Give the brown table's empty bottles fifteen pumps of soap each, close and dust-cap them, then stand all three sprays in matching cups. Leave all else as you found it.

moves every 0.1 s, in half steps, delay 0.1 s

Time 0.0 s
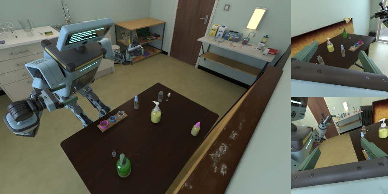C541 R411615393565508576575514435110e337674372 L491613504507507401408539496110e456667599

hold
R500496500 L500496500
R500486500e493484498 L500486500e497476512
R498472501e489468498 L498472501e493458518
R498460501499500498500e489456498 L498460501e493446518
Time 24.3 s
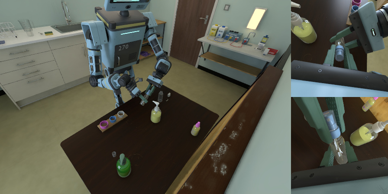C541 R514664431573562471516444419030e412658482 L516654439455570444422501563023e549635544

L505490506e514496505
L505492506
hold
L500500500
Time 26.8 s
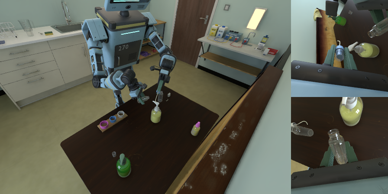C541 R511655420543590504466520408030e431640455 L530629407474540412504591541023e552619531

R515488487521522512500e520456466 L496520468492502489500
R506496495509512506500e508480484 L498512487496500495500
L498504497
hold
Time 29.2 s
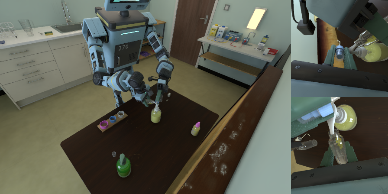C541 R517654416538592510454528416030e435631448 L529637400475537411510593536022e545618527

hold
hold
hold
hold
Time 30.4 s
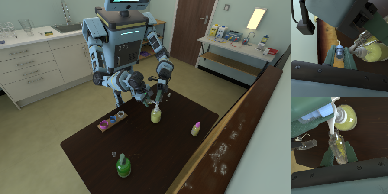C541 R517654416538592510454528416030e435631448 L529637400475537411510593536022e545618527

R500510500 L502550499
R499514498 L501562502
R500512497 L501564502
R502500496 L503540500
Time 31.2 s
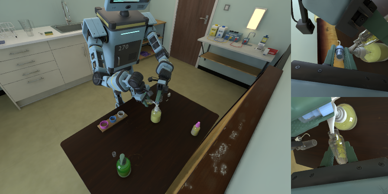C541 R517654416538592510454528416030e435631448 L529637400475537411510593536022e546618527

R502502499 L500526500
R500512500 L500544500
R500514500 L503554500
R500514497 L503562500
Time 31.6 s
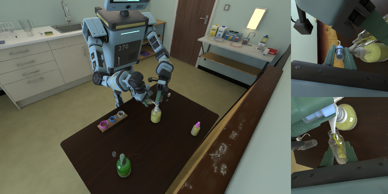C541 R517655416538592510454528416030e435631448 L529640400475535410510594534022e544619527

R502510496 L502564499
R502500496 L500538500
R502490496 L501514502
R502484496 L502488499
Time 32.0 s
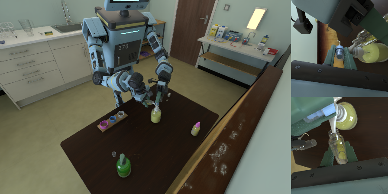C541 R517655416538592510454528416030e435631448 L529640401475535410510594534022e544619527

R500486497 L502478499
R500494497 L500500500
R500502497 L500528500
R500512500 L500544500
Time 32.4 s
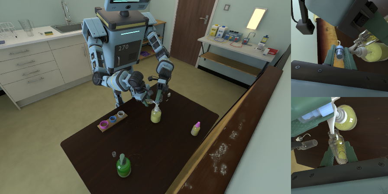C541 R517654416538592510454528416030e435630448 L529638400475537410510593536022e545618526

R500516500 L501554502
R502514499 L503562500
R502510496 L502564499
R502500496 L500540500e500498497
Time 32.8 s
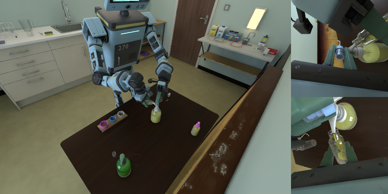C541 R517656416538592510454528416030e435631448 L529641400475534409510594532022e543620527

R502490496 L501514502
R502484496 L502488499
R500486497 L502480499
R500494497 L500500500
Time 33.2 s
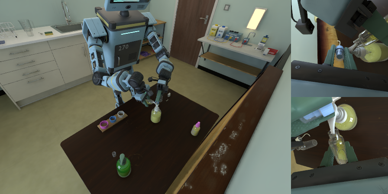C541 R517654416538592510454528416030e435630447 L529637400475537411510593536022e546617527

R502504499 L500526500
R500512500 L500544500
R500516500 L501556502
R502514499 L503564500
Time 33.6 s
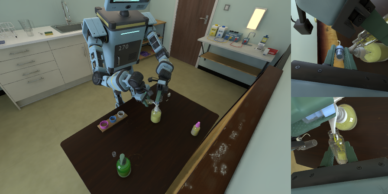C541 R517655416538592510454528416030e435630448 L529640400475535410510594534022e544619527

R502510499 L503564500
R502500496499500498500 L500540500
R502490496 L500514500
R502484493 L502488499
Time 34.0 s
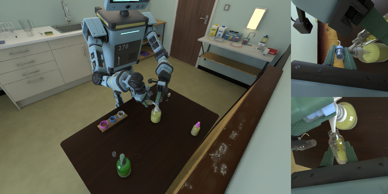C541 R517655416538592510454528416030e434631448 L529640401475535410510594534022e544619527

R502486496 L500480500
R500494500 L500502500
R500504500 L500528500
R500514500e503506508 L500544500
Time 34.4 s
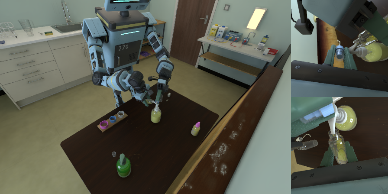C541 R517654416538592510454528416030e435630447 L529638400475537410510593535022e545618526

R500516500 L501556502
R502514499 L503562500
R500512497 L502568499
L500564500
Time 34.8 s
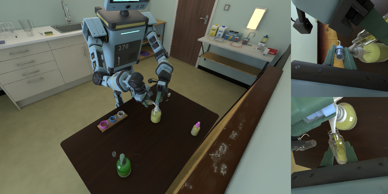C541 R517656416538592510453528416030e435631449 L529641400475534409509594532022e543619527

R502504496 L501562502
hold
hold
hold
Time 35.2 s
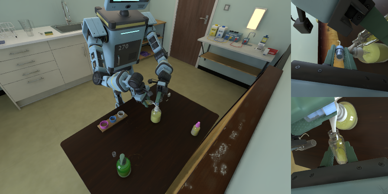C541 R517657417538592509454528416030e435631449 L529641401475532409509595531022e543620527

hold
R503502490
R503502488
R503502488
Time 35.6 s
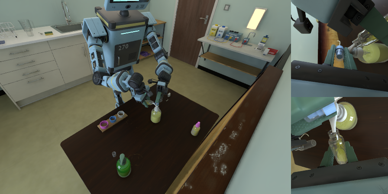C541 R517657416538592509454528416030e435631449 L529641401475532409509595531022e543620527

hold
hold
hold
R502504493
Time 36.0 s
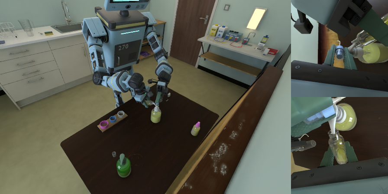C541 R517657416538592509454528416030e435631448 L529641400475532409509595531022e543620527

hold
hold
hold
hold
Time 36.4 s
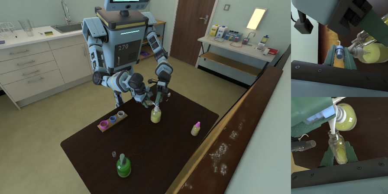C541 R517657416538592509454528416030e435631448 L529641400475532409509595531022e543620527

hold
hold
hold
hold
